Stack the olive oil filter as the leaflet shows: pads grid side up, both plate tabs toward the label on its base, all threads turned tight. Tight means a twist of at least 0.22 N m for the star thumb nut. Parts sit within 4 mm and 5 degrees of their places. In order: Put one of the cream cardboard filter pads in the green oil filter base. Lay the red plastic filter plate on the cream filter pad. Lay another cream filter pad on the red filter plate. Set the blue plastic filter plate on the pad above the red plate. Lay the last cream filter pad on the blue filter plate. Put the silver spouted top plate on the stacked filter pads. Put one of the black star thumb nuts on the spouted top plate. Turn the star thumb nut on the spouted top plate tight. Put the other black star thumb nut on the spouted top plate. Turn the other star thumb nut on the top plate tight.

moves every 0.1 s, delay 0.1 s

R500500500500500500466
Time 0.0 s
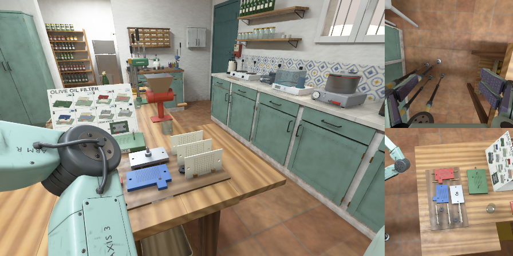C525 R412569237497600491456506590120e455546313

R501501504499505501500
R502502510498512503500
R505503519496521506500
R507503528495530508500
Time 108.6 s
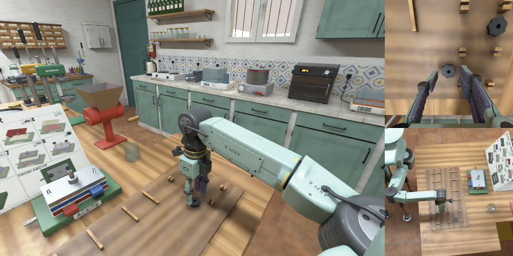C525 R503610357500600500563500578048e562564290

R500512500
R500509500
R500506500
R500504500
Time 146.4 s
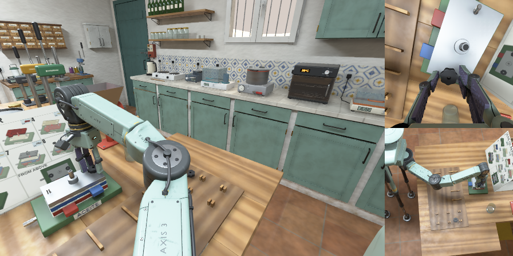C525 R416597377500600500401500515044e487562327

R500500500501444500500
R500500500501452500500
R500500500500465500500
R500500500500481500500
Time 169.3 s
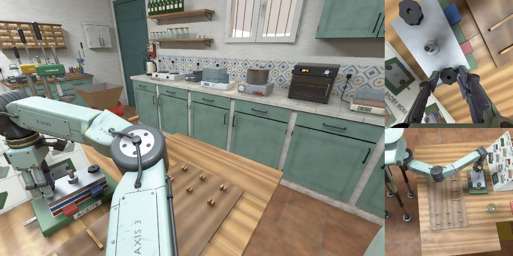C525 R394596352501600501540500408044e477550322

R500500501500449500500
R499500500500443500500
R500501500500443500500
R499500500500441500500
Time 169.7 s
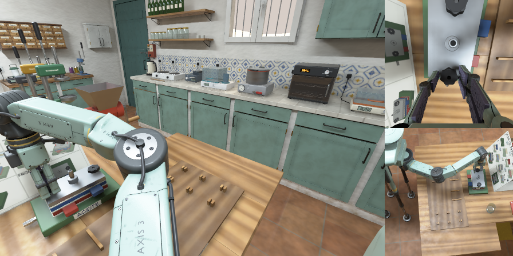C525 R393596352500600501590500457044e477553323

R500500500500441500500
R500500500500442500500
R500500500500442500500
R500500500500442500500
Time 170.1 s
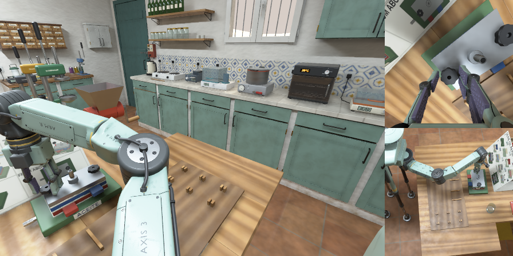C525 R393596352499600501593500538044e477557325

R500500499500442500500
R500500499500441500500
R500501500500441500500
R500500500500441500500
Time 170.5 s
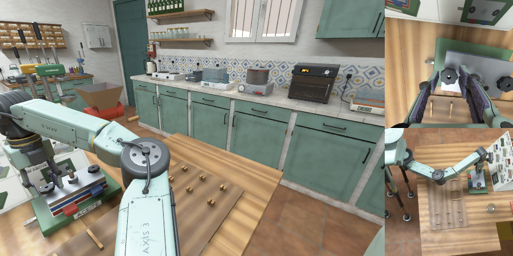C525 R393596352499600500535500594044e477560326

R500500500500442500500
R500500500500442500500e499498499
R500500500500442500500
R500499500500441500500
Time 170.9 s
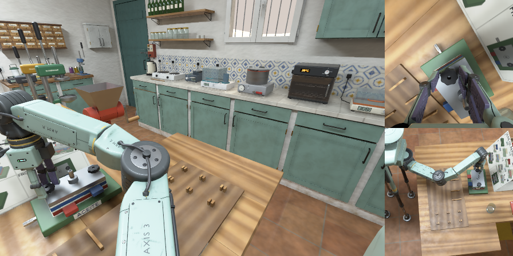C525 R394596352500600499454500589044e476560326

R500500500500442500500
R500501500500441500500
R500500500500442500500e501493498
R500500500500443500500
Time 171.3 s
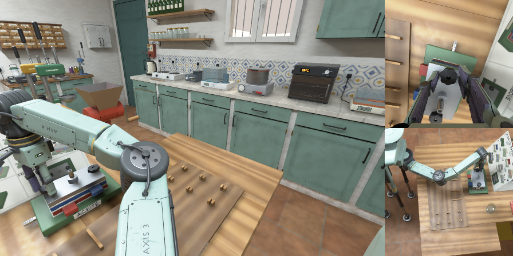C525 R393596352500600499404500527044e476561326

R501499501500441500500
R500501500500442500500
R500501500500444500500
R500500500500453500500
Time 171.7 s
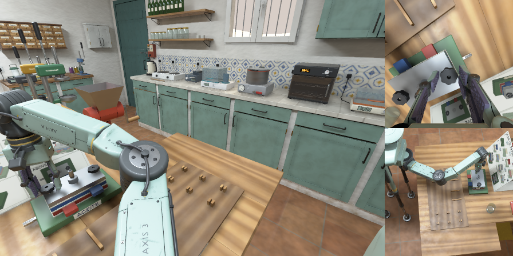C525 R394596352501600499415500448044e475561326

R500499500500465500500
R500500500500481500500
hold
hold
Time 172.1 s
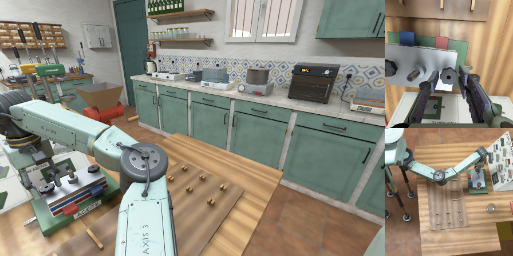C525 R394596352501600500444500417044e475562326

R500500500500500500486
hold
hold
hold
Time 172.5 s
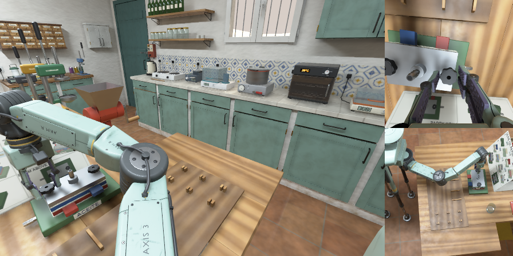C525 R394596352501600500444500417037e475562326

hold
hold
R500500500500502500500
R500500500500512500500
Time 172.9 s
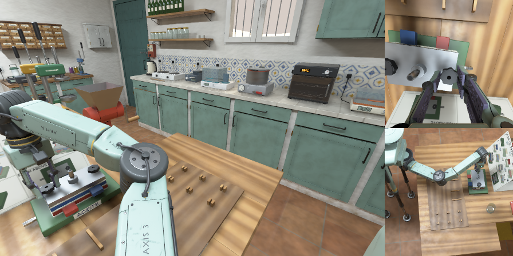C525 R394596352501600500444500417036e475562326

R500500500500524500500
R500500500500540500500
R500500500500551500500
R499500500500557500500
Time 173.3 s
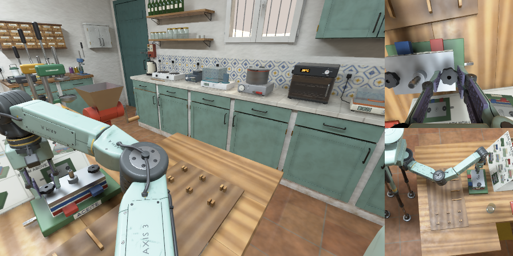C525 R394596352501600499415500447036e476561326

R499500500500558500500
R499500500500558500500
R499500500500558500500
R499500500500558500500
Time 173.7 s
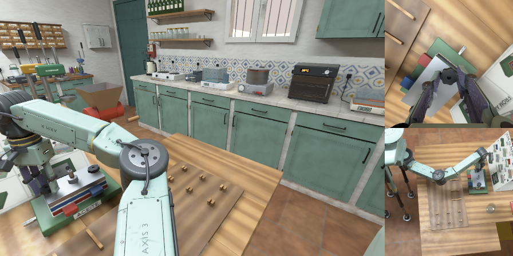C525 R394596352500600499403500526036e476559325

R499500500500558500500
R499500500500559500500
R499500500500559500500
R499500500500559500500
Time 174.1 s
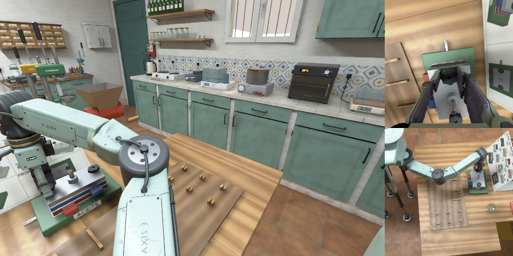C525 R394596352499600499454500589036e477556324

R499500500500558500500
R499500500500558500500
R499500500500559500500
R499500500500559500500
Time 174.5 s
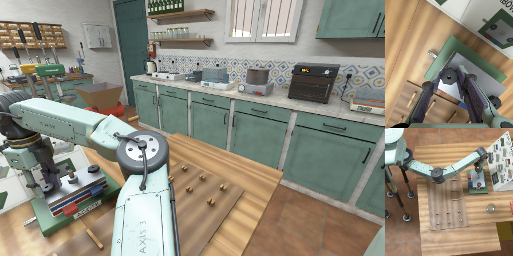C525 R393597352499600500534500594036e478552323

R500500500500559500500
R500500500500559500500e500497499
R500500500500559500500
R500500500500558500500
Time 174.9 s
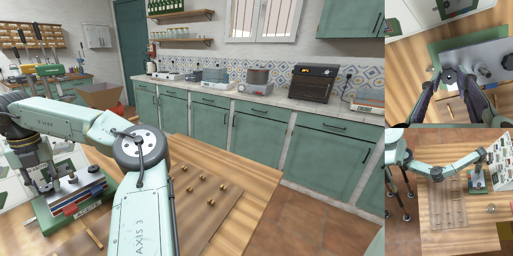C525 R394597352499600501592500539036e478550322

R500500500500558500500e499502500
R500500500500558500500
R500500500500558500500
R500500500500559500500e499502501
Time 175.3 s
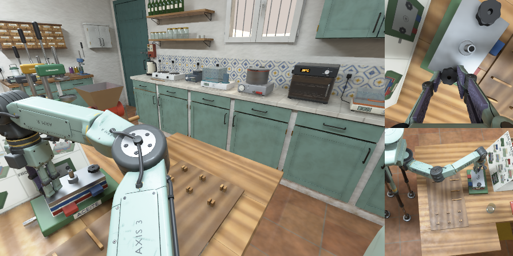C525 R394596352500600501591500458036e477548321

R500500500500556500500
R500500500500547500500
R500500500500535500500
R500500500500519500500
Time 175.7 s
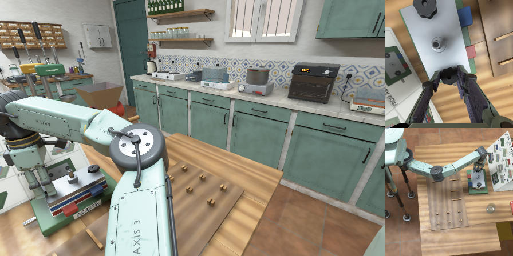C525 R394597352501600501540500408036e477548321

hold
hold
hold
R500500500500500500510
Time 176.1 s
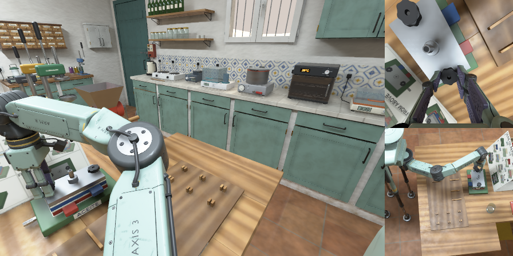C525 R394597352501600501530500404036e477548321

R500500500500500500508
hold
hold
R500500500500494500500
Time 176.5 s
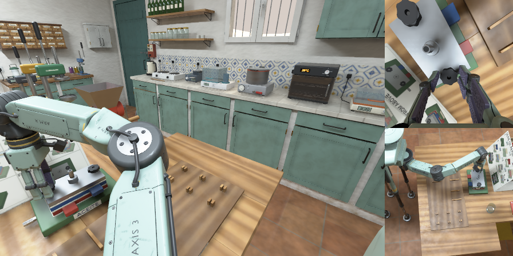C525 R394597352501600501530500404044e477548321

R500500500500483500500
R500500500500468500500
R500500500500453500500
R500500500500446500500
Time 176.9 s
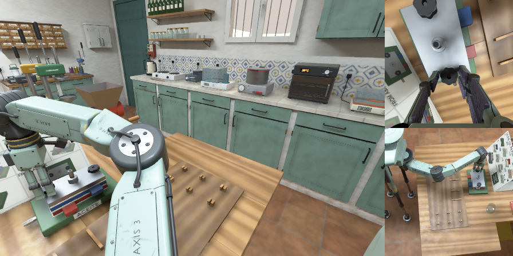C525 R394596352500600501566500425044e477550322

R500500500500443500500
R500500500500443500500
R500501500500443500500
R500500500500442500500
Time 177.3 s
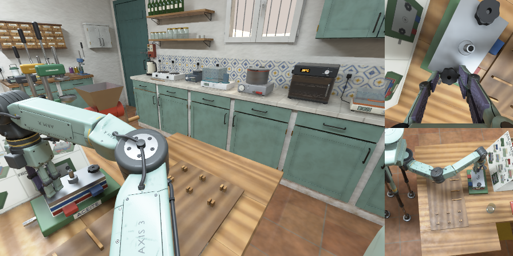C525 R394596352500600501600500497044e478553324

R500500500500442500500
R500500500500441500500
R500501500500441500500
R500501500500441500500
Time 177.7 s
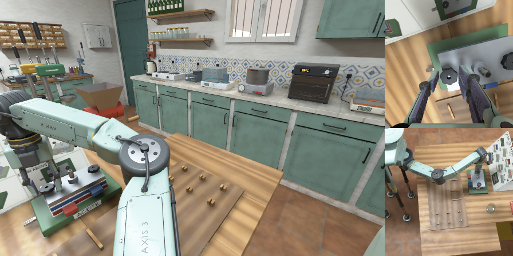C525 R394597352499600500570500572044e477557325

R500500499500442500500
R500499499500442500500
R500500500500442500500
R499500500500442500500
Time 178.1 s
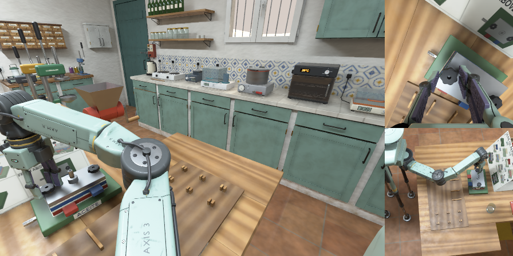C525 R394596352499600500494500600044e477560326

R500500500500442500500e498501500
R500500500500441500500
R500500500500441500500
R500501500500442500500
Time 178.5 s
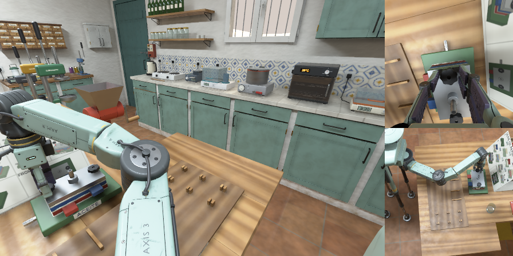C525 R393596352500600499422500563044e476561326

R500501500500442500500
R501500500500441500500e501492498
R500499500500441500500
R501499501501443500500
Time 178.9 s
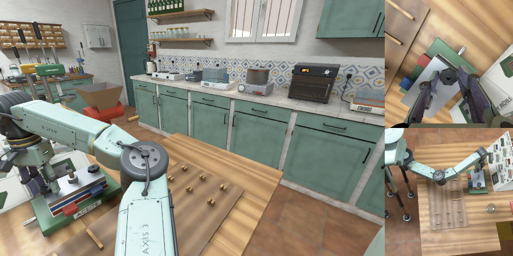C525 R394596352501600499401500486044e476560326

R500501501500442500500
R500501500500447500500
R500500500500459500500
R500499500500474500500
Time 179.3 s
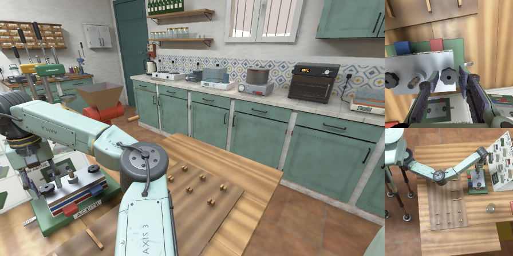C525 R394597352501600500436500423044e476562326

R500500500500488500500
hold
hold
R500500500500501500486
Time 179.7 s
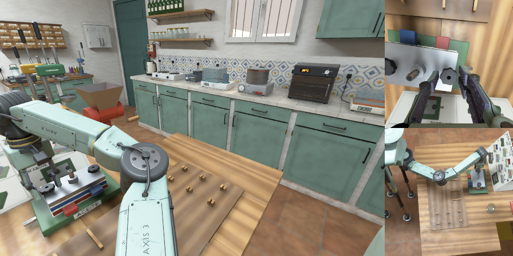C525 R394597352501600500444500417044e475562326

hold
hold
hold
hold
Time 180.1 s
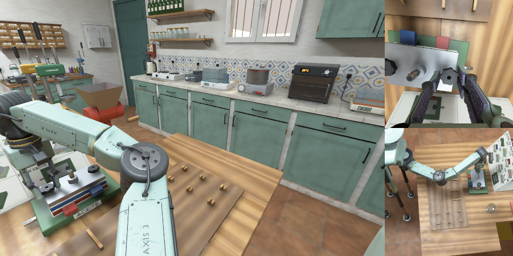C525 R394597352501600500444500417036e475562326

hold
R500500500500506500493
R500500500500517500504
R500500500500532500500
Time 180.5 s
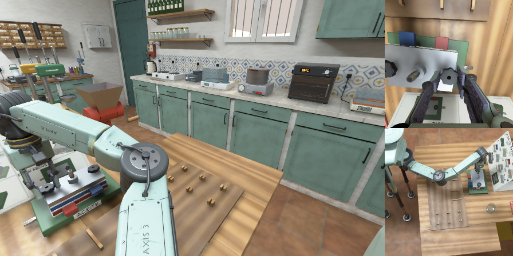C525 R394597352501600500436500424036e475562326

R499500500500546500500
R499500500500555500500
R499500500500557500500
R499500500500558500500
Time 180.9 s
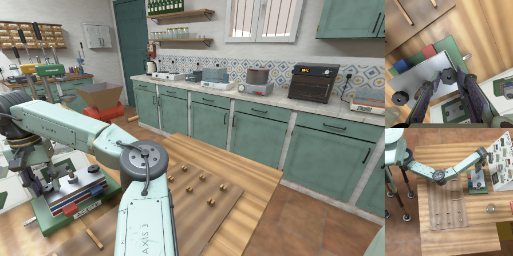C525 R394597352500600499401500485036e476560326

R499500500500558500500
R499500500500558500500
R499500500500559500500
R499500500500558500500
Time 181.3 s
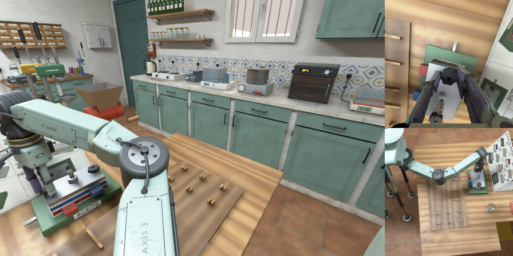C525 R394597352500600499422500562036e477557325

R499500500500559500500
R499500500500559500500e501488496
R499500500500558500500
R499500500500558500500
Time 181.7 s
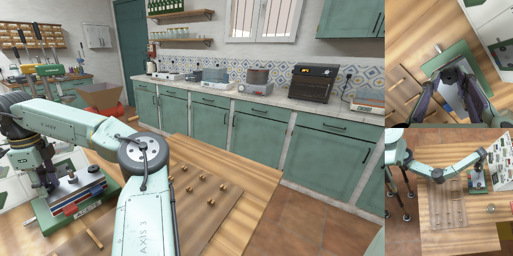C525 R393597352499600500493500600036e478553324

R499500500500558500500
R500500500500559500500
R500500500500559500500e500493497
R500500500500559500500e499500500
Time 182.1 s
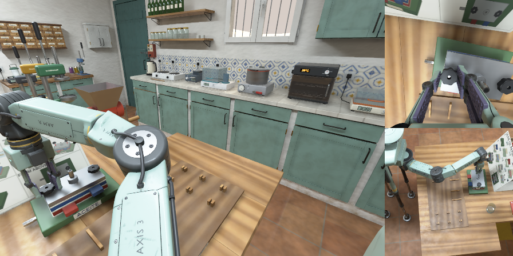C525 R394597352499600500570500572036e478550322

R500500500500558500500
R500500500500558500500e499502501
R500500500500559500500
R500500500500558500500
